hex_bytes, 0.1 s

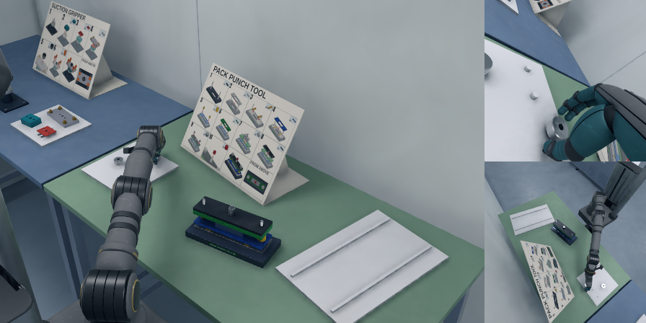R -284 988 1491, 0 98 21, -3 -21 98, 39, tips 13 15 104, 20 66 106, 6 67 105. Base. Camera 1013, 0 56 83, 100 1 0

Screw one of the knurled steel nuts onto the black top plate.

7FC803804800800800A09800800800800800800800800800800800800
